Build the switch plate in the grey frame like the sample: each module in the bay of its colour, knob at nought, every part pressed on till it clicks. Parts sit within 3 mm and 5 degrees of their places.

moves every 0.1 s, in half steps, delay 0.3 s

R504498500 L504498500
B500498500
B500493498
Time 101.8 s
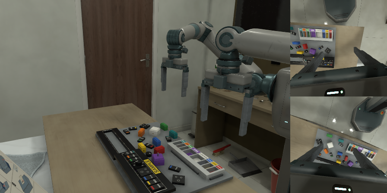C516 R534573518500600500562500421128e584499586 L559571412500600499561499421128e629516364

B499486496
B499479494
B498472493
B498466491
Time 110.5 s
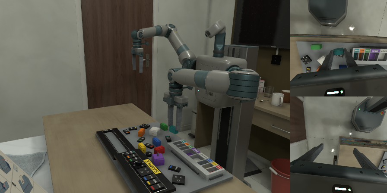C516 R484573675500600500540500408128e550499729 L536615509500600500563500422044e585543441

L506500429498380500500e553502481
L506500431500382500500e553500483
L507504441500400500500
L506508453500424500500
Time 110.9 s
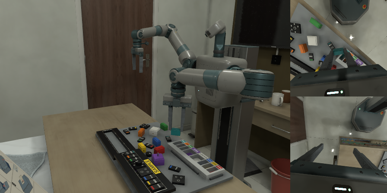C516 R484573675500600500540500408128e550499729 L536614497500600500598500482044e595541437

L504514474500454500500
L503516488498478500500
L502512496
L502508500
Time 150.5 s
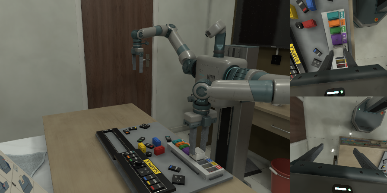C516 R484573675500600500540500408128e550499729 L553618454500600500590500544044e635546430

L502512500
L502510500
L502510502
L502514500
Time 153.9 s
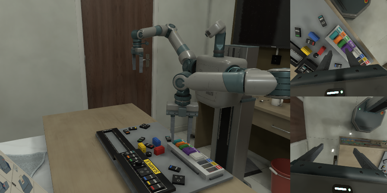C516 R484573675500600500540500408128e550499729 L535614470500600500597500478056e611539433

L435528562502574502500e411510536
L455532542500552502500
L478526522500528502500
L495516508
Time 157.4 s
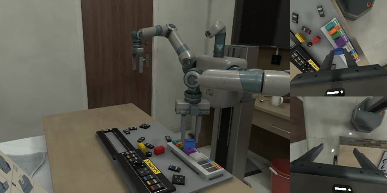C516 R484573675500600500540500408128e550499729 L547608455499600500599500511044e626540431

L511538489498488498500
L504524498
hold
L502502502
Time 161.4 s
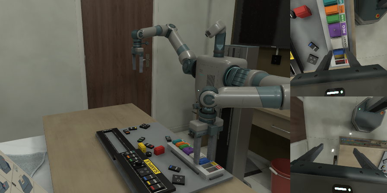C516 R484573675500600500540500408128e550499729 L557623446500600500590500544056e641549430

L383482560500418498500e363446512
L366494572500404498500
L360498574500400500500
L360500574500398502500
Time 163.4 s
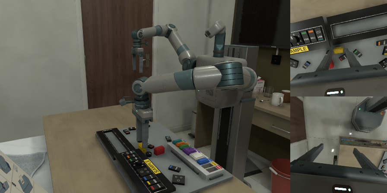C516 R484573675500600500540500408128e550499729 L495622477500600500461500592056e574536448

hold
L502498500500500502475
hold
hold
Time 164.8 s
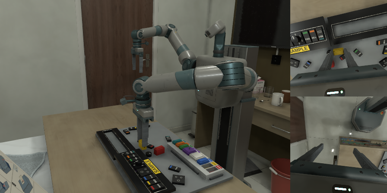C516 R484573675500600500540500408128e550499729 L497619476500600500463500593044e576535447

L620496429500580498500
L621498431500580498500
L621498431500580500500e627524465
L623498431500580500500
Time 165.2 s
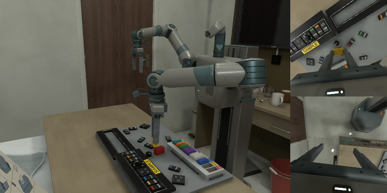C516 R484573675500600500540500408128e550499729 L512612467499600500499500600044e593533440

L623498431500582500500
L621500431500582498500
L615500434498578498500
L598508445498566498500
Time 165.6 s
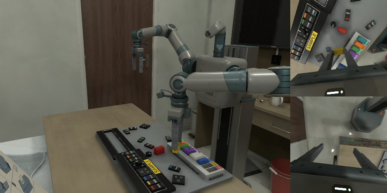C516 R484573675500600500540500408128e550499729 L534612454499600500547500588044e617538432

L575516457498550498500
L546524476500530498500
L523528488500516498500
L508522497
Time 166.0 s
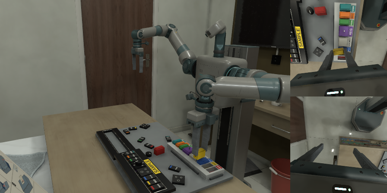C516 R484573675500600500540500408128e550499729 L554612443499600500583501556044e639546431

L502514500
hold
hold
hold
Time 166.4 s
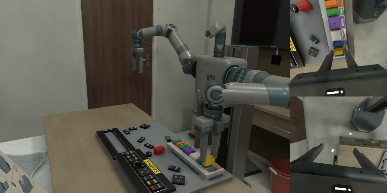C516 R484573675500600500540500408128e550499729 L560617439500600500590500544044e645550431

hold
L500500502500498502500
L500504504
L500508504
L500510502
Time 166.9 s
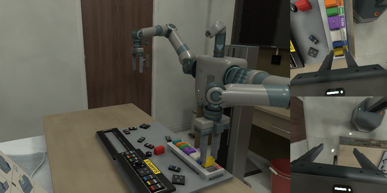C516 R484573675500600500540500408128e550499729 L560618439500600500590500544044e645550431

L500510502
L502510500
L502510500
L502512500
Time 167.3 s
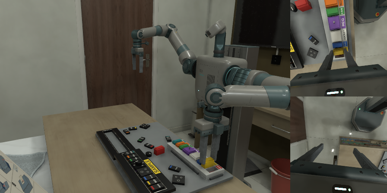C516 R484573675500600500540500408128e550499729 L560620440500600500590500545044e645550431

L502514500
L502516500
L502518500
L502516500
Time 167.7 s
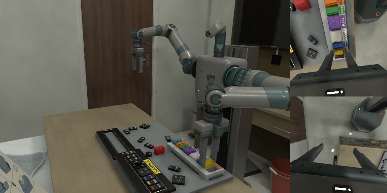C516 R484573675500600500540500408128e550499729 L560621440499600500590501544044e645551431

L502520500e498494500
L502524500e498496500
L502528500e498500500
L502530500e494510499
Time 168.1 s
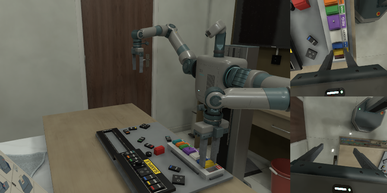C516 R484573675500600500540500408128e550499729 L560623440499600500590501544044e645551431

Le496508498
hold
hold
hold
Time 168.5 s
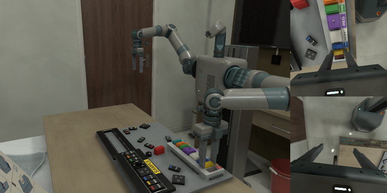C516 R484573675500600500540500408128e550499729 L560624440500600499590500544044e644550431

hold
L502512500
L502502500
L502500500
L502498500502500502512
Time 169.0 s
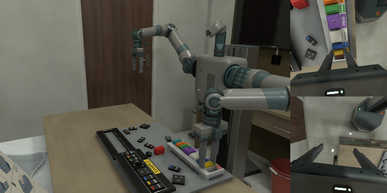C516 R484573675500600500540500408128e549498729 L560624440500600499590500544044e644551431

hold
L502498502
hold
L502494502
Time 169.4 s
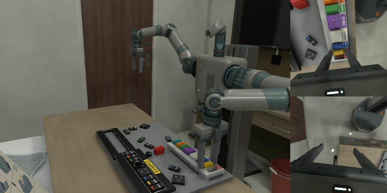C516 R484573675500600500540500408128e549498729 L560624440500600500590500544056e644551431

L500480502
L494460505
L475448518500498500500
L451446536500496500500e442462499
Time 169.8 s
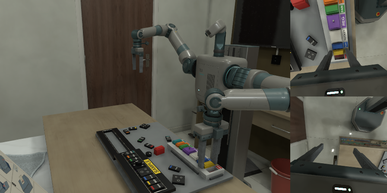C516 R484573675500600500540500408128e550498729 L560623440500600501590500544056e645551431

L419464561500492500500
L392480578498490500500
L375494591500490500500
L370500594500490500500e343460522
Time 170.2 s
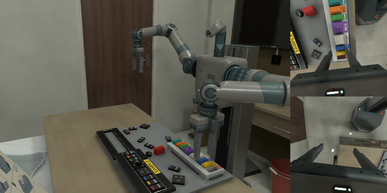C516 R484573675500600500540500408128e550498729 L554615444499600501589500546056e641548430

L374508593500490500500e348470529
L381518587500490500500e355480537
L406528570500492502500e386496532
L436532548e420506525
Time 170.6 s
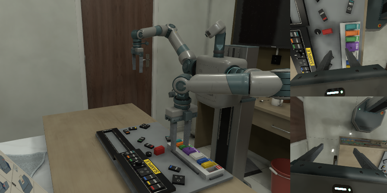C516 R484573675500600500540500408128e550499729 L532614459500600500586500552056e616540432

L468526525
L489516509
L500506500
hold
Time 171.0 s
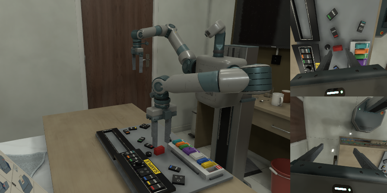C516 R484573675500600500540500408128e550499729 L516619471501600499583500555056e594537438

hold
hold
L502510500
L502520500
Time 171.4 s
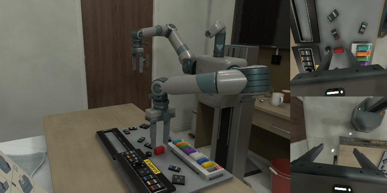C516 R484573675500600500540500408128e550499729 L515620472500600500583500555056e592538439

L502524500
L502518500
hold
hold
L502500500
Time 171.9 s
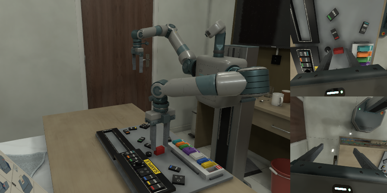C516 R484573675500600500540500408128e550499729 L515623472500600500583500555056e592540438

L502500500500498500475
hold
hold
hold
hold
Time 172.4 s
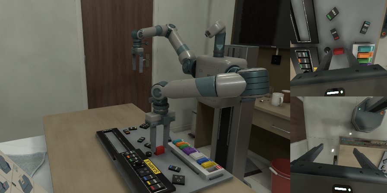C516 R484573675500600500540500408128e550499729 L515625472500600500583500555056e592540438

hold
hold
hold
hold
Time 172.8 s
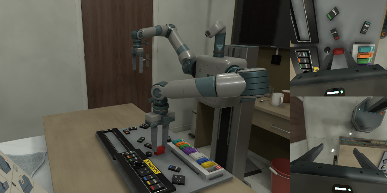C516 R484573675500600500540500408128e550499729 L515625472500600500583500556044e592540438

hold
L504478500
L508458495502502500500
L525436482
L549432462500504500500
L581448437500506500500e592486476
L607470418500508500500
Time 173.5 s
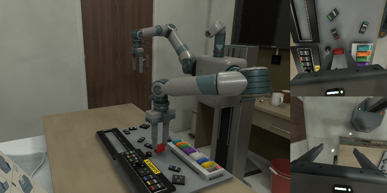C516 R484573675500600500540500408128e550499729 L515620471500600500583500555044e593539438

L622490407500510500500
L626498401500510498500
L626500401500510498500
L624500403500510498500
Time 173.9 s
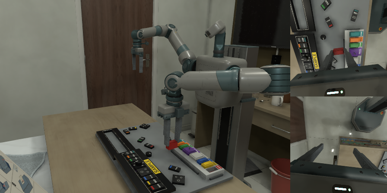C516 R484573675500600500540500408128e550499729 L530612460499600500585501552044e608537434

L613508414498508498500e616538500
L596516427498508498500e597530506
L564524452e561524505
L534526475
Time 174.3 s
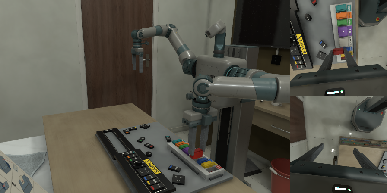C516 R484573675500600500540500408128e550499729 L552612442499600501589500546044e634545431

L511522491
L504514498
hold
L502500502
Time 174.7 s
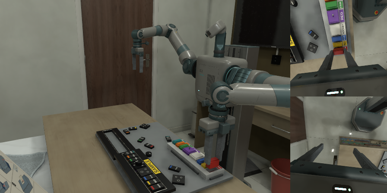C516 R484573675500600500540500408128e550499729 L563617434500600500590500544044e648550431

hold
hold
hold
hold
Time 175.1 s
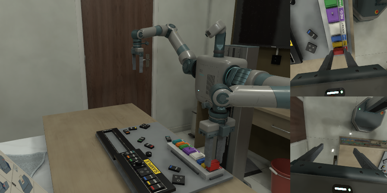C516 R484573675500600500540500408128e550499729 L563618434500600500590500544044e648551431

hold
L500498502
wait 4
L500500500
L500502500
L500506500
L502510502
L502510502
L502510502
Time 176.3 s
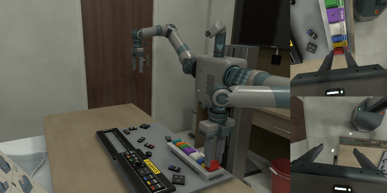C516 R484573675500600500540500408128e550499729 L563618434500600500590500544044e648551431

L502514500
L502520500
L502524500
L500518500
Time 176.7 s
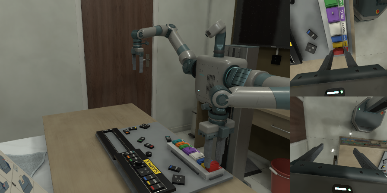C516 R484573675500600500540500408128e550499729 L563619434500600500590501544044e648551431

L500516500500500502500
L502516502
L502520500
L502524500
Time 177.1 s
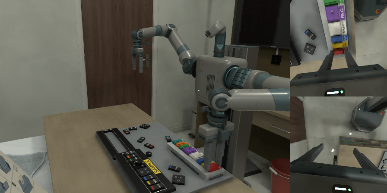C516 R484573675500600500540500408128e550499729 L563622434501600500590499544044e647551431

L502528500
L502530500
L502530500
L502530500
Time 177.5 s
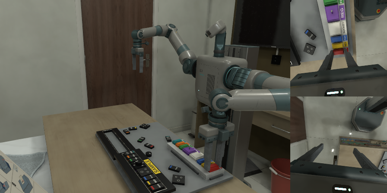C516 R484573675500600500540500408128e549499729 L563623434500600500590501544044e648552431

hold
hold
L502510500
L502500502
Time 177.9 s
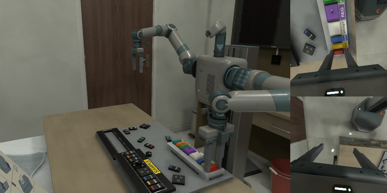C516 R484573675500600500540500408128e549499729 L563624434500600500590500544044e648552431

L502498502
L502498502500500500512
hold
hold
hold
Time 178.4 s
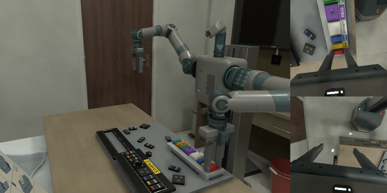C516 R484573675500600500540500408128e549499729 L563624434500600500590500544044e648552431

L500494500
L500478502
L496460504500494500500
L480448520500478500500
L459448540500458500500e449468496
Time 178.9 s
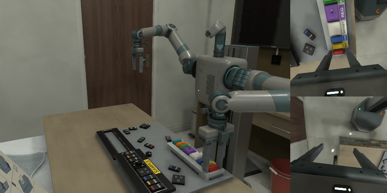C516 R484573675500600500540500408128e550499729 L563624434500600500590500544056e648552431

L431462564500434500500e421454497
L411480582502414500500
L398494593502402500500
L394498596502396500500
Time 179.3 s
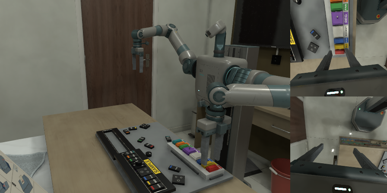C516 R484573675500600500540500408128e550499729 L559616436500600500584500554056e644549431

L394498597500394500500
L396500597500394500500e366460526
L394498599500394502500e366462534
L392500600500392502500e363464544
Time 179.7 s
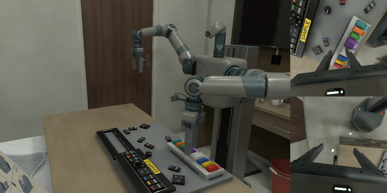C516 R484573675500600500540500408128e550499729 L542614452500600500541500591056e624541431

L392510600500392502500e362474552
L394526596500394500500e366484558
L413540580502412502500
L439548557500436502500
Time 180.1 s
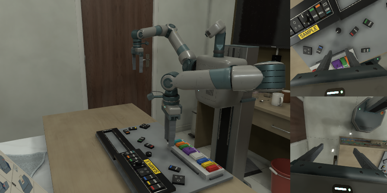C516 R484573675500600500540500408128e550499729 L522614469500600499477501597056e600534437

L467542531500462502500
L487530513
hold
L502504500
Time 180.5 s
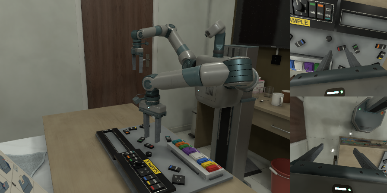C516 R484573675500600500540500408128e550499729 L506620484501600499428501570056e579533446

hold
hold
hold
hold
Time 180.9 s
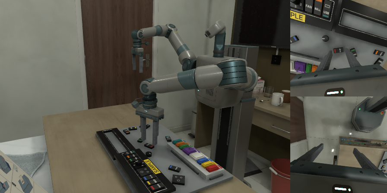C516 R484573675500600500540500408128e550499729 L504624486500600499423500564056e576534447

L504500498
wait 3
L504512500
L504526500
L504530498
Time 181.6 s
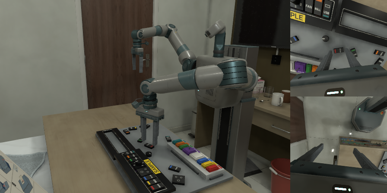C516 R484573675500600500540500408128e550499729 L504624486500600500423500564056e577535447

L502524500
L500512500
hold
hold
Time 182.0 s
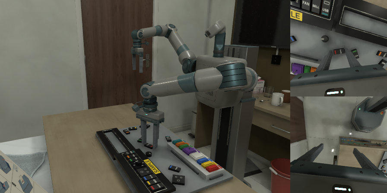C516 R484573675500600500540500408128e550499729 L504628486500600499423501564056e576537447

L502498500500500500475
hold
hold
hold
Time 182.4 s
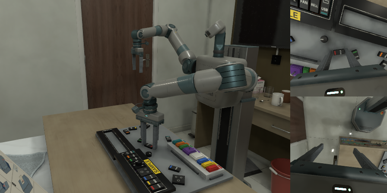C516 R484573675500600500540500408128e550499729 L504629486500600499423500564056e576538447

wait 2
L504480498500502502500
L508460495502506502500
L524436480502520502500
L545428462500540500500e558470477
L575442435500568500500e585484463
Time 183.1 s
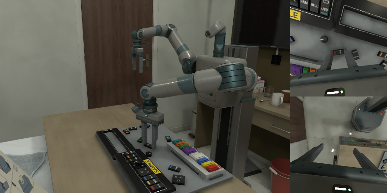C516 R484573675500600500540500408128e550499729 L504629486500600499424500565044e576537447

L597464415500590500500e610502452
L612484402500602500500
L616494398500608500500
L614498400498608500500
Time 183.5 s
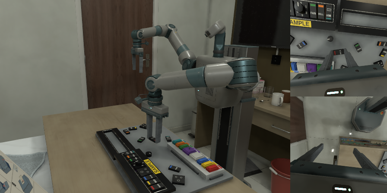C516 R484573675500600500540500408128e550499729 L511618480499600500440500580044e586533443

L612498402498608498500
L610498404498606498500e627536479
L610500404498606498500e623536487
L610504406498604500500e620534496
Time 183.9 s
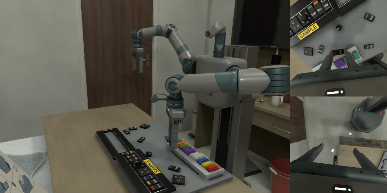C516 R484573675500600500540500408128e550499729 L531616462499600501501499600044e611538433

L607510408498602500500
L588512424500584498500
L564516446500562498500
L535512469498536498500
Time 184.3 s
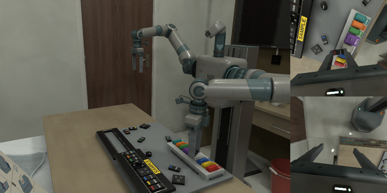C516 R484573675500600500540500408128e550499729 L550616445499600500562500579044e635545431

L515508487
L504502498
hold
hold
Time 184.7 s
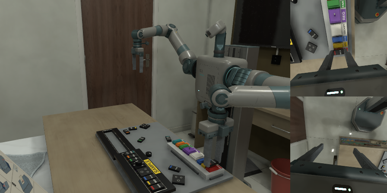C516 R484573675500600500540500408128e550499729 L563619434500600501589499546044e648551431

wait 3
L500498502
L500498504
hold
L500498502
